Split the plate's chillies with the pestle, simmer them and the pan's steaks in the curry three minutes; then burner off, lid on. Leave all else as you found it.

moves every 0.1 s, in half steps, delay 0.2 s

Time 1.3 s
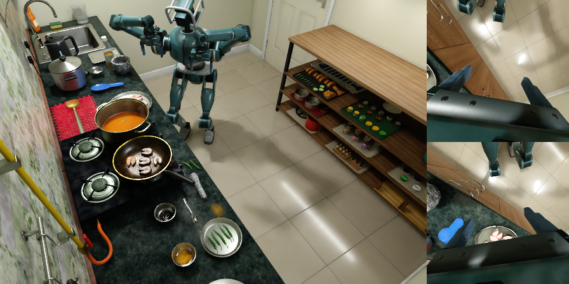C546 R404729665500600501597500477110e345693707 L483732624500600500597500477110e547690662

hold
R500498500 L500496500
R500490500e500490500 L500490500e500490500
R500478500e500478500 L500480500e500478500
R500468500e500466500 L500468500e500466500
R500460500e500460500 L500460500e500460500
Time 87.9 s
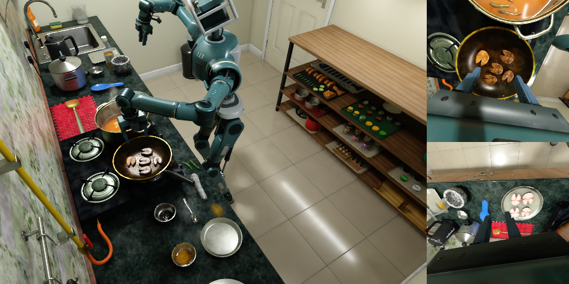C546 R396697645474596502561519423030e444668706 L418720467500600500592500539072e492673456

L516562521501534502500
L513550518501528502500
L510538515500522500500
L504518507
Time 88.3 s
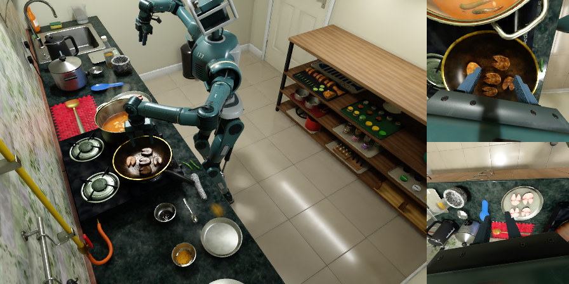C546 R396697645474596502561519423030e444668706 L422733472500600500599500515070e495678455

L501506502
L500500500
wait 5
L500518500500500500497
L500538500500502500496
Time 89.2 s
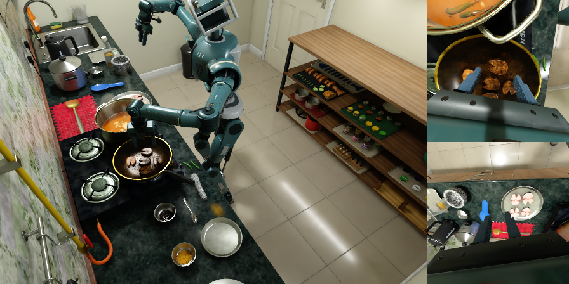C546 R396697645474596502561519423030e444668706 L422735473500600500599500510070e495678455

L500548500
L500546500
L500542500
L500536500
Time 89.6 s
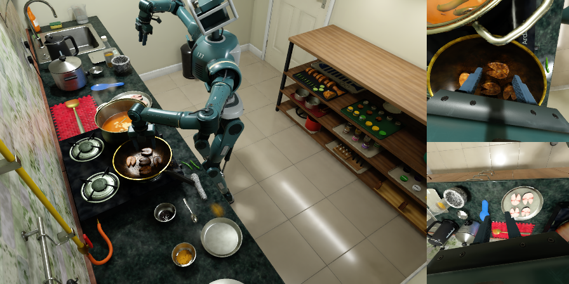C546 R396697645474596502561519423030e444668706 L422743473500600500600500509066e495681455

L499522498500498500503e496500501
L500508500e500496500
Le500498500
L500500500500502500497
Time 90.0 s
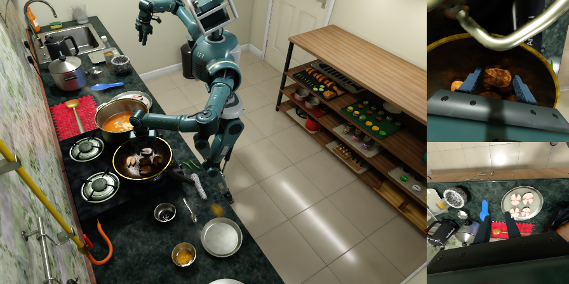C546 R396697645474596502561519423030e444667706 L422749472500600500599500510069e494682455

hold
L500500500500500500497
hold
L500500500500500500497
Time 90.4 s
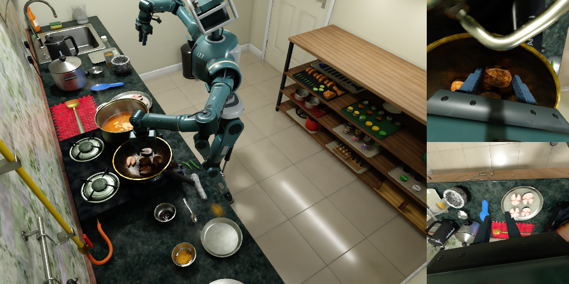C546 R396697645474596502561519423030e444668706 L422749472500600500600500509063e494682455

hold
L500500500500500500497
hold
L500500500500500500497
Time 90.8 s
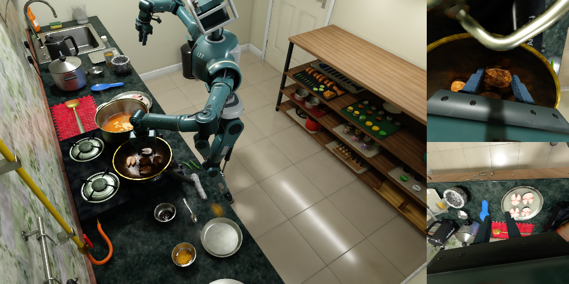C546 R396697645474596502561519423030e444667706 L422749473500600500600500510057e494682455

hold
L500500500500500500497
hold
hold
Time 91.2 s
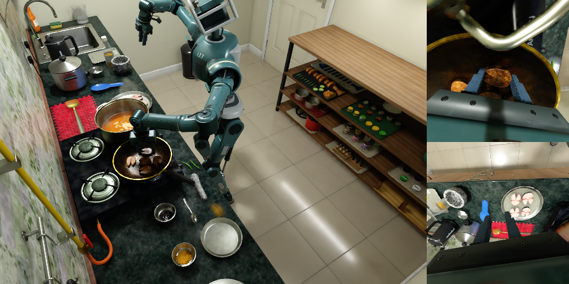C546 R396697645474596502561519423030e444667706 L422749473500600500600500510053e494682455

hold
L500470500500500500497
L500440500501500502496
L500418503
L500410503
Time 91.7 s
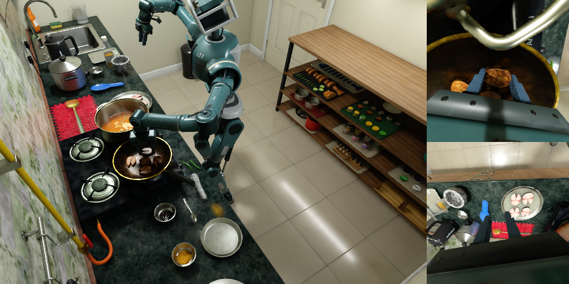C546 R396697645474596502561519423030e444667706 L422745472500600500600500510050e495680455

L492408509
L483408523500498500500e477466510
L466422546e450460519
L448442566
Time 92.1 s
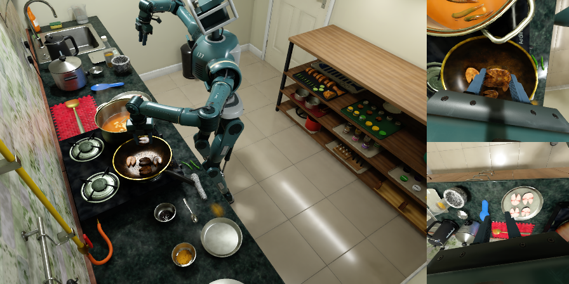C546 R396697645474596503561519423030e444668706 L421726474499600501599501510049e493675456

L435468580502498499500
L427486590
L427498593500498500500
L427504593
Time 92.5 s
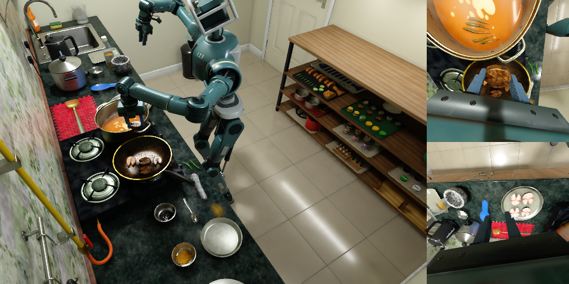C546 R396697645474596503561519423030e444668706 L409715489500600501599500512049e477669463

L433518587500498500500
L439538576500498500500e434502555
L458562549e456518535
L480582525e479532513
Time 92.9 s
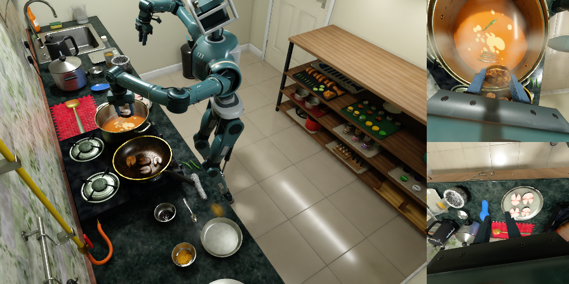C546 R396697645474596503561519423030e444668706 L395718508501600500599499513049e460668475

L495590507
L500586500
L499568498
L500550500500498500516
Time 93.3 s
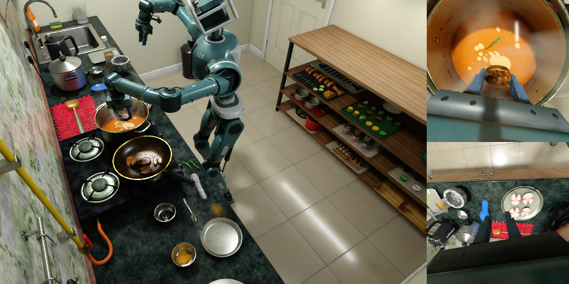C546 R396697645474596503561519423030e444668706 L391735513500600500599500513049e456676477

L500526500
hold
hold
L500496500
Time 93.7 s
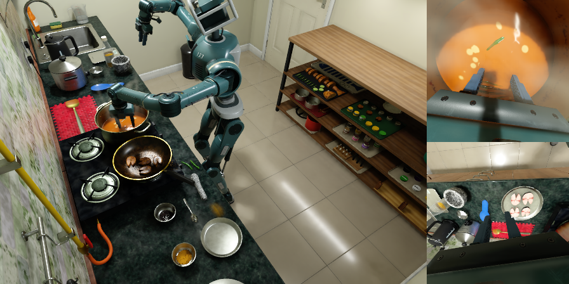C546 R396697645474596502561519423030e444668706 L391744513500600500599500514065e456679477

L500470500
L503438497
L508412488
L515402474
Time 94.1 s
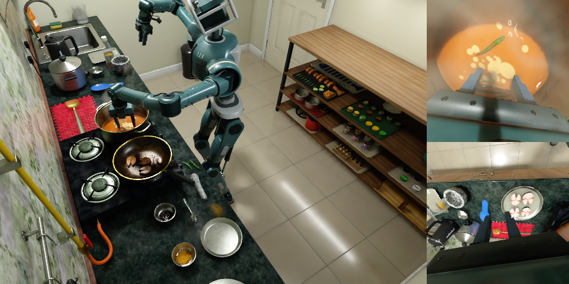C546 R396697645474597502561519423030e444668706 L391739513500600500599500514065e457676477

L527416445
L541440419500498500500
L551468400500496500500e570486450
L554488395500496500503
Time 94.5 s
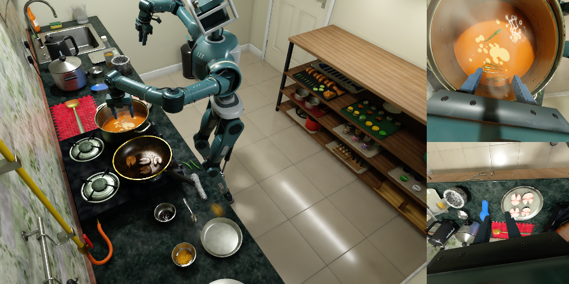C546 R396697645474597502561519423030e444668706 L395721505500600500599500514065e465670471

L556498391
L558502389500496500500
L558502389
L556502391499496498500
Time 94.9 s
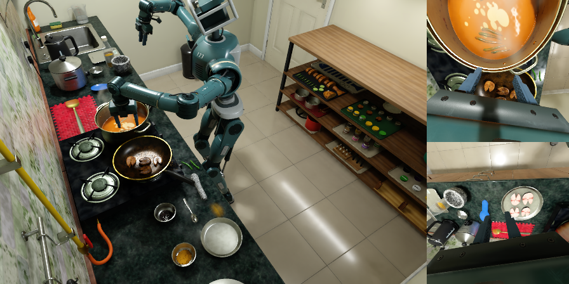C546 R396697645474597502561519423030e444668706 L406718482500600501599500517068e481671461

L555502389499496498500
L553510393
L549538407500498500500
L539566426500496500500
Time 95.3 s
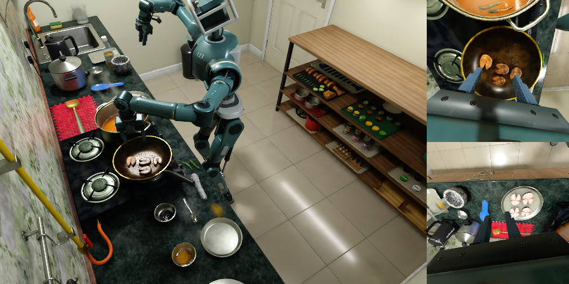C546 R396697645474597502561519423030e444668706 L418719458500600500598500519068e494674455

L522576455e522516494
L508568482
L500538497
L500514500
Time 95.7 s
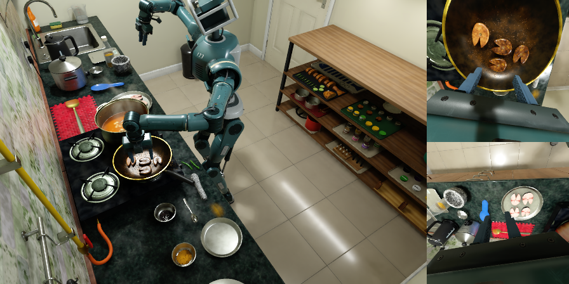C546 R396697645474596502561519423030e444668706 L425732445500600501598500521068e500678454

hold
hold
hold
hold
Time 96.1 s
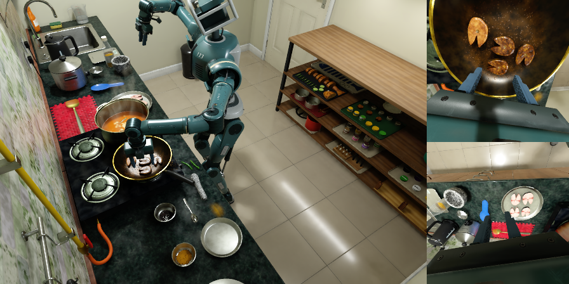C546 R396697645474596502561519423030e444668706 L425735445500600501598500521068e500679454

hold
hold
hold
hold
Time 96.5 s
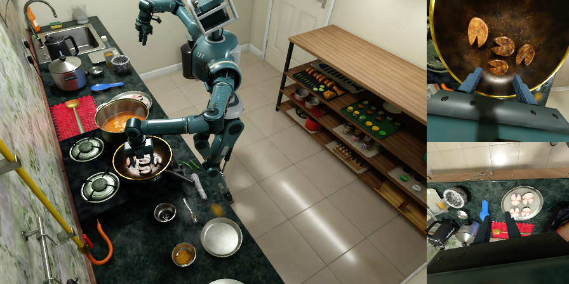C546 R396697645474596502561519423030e444668706 L425735445500600500598500521068e500679454

hold
hold
hold
hold
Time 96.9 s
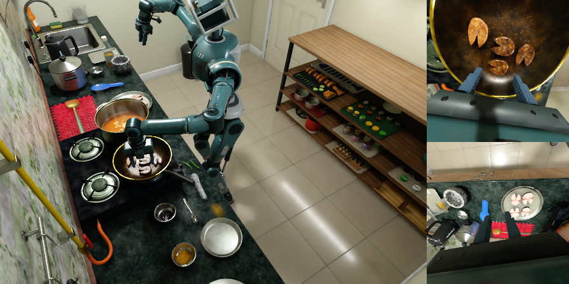C546 R396697645474596502561519423030e444668706 L425735445500600500598500521068e500679454

hold
hold
L500518500
L501536502499500498503
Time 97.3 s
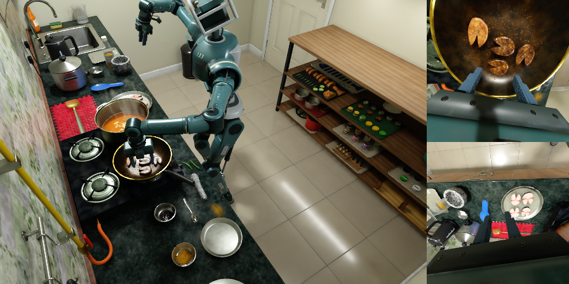C546 R396697645474596502561519423030e444668706 L425735445500600500598500521068e500679454

L501548502
L498546501
L500542500
L500536500
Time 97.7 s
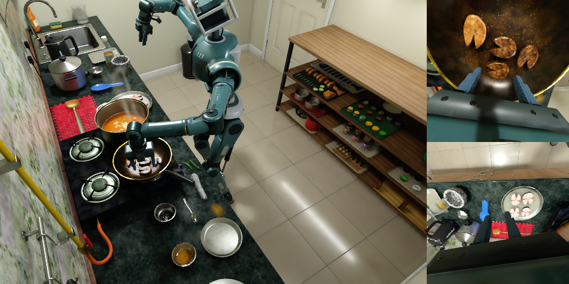C546 R396697645474596502561519423030e444668706 L425743445500600500598500521071e499681454

L500522500
hold
hold
L500500500500500500497
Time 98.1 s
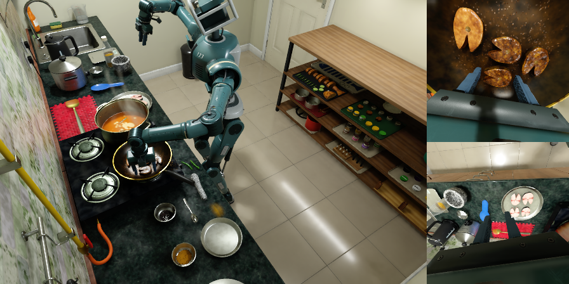C546 R396697645474596502561519423030e444668706 L425749445500600500598500521071e498682454

L500500500500500500496
hold
L500500500500500500497
hold
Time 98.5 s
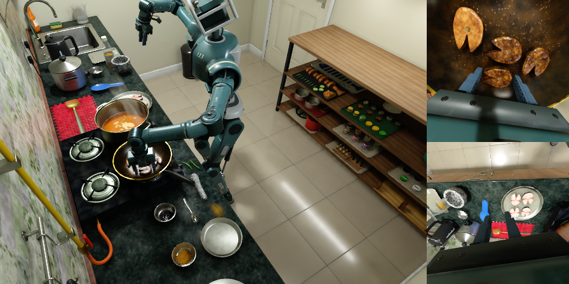C546 R396697645474596502561519423030e444668706 L425749445500600500598500521067e498682454

L500500500500500500497
hold
L500500500500500500497
hold
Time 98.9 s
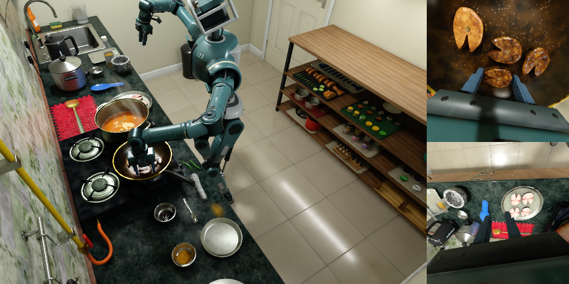C546 R396697645474596502561519423030e444668706 L425749445500600500598500521061e498682454

L500500500500500500497
hold
L500500500500500500497
hold
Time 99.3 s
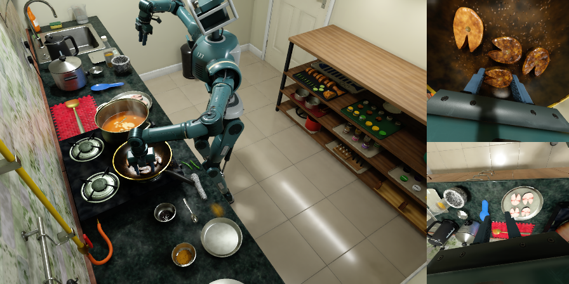C546 R396697645474596502561519423030e444668706 L425749445500600500598500521056e498682454

hold
hold
hold
L500470500
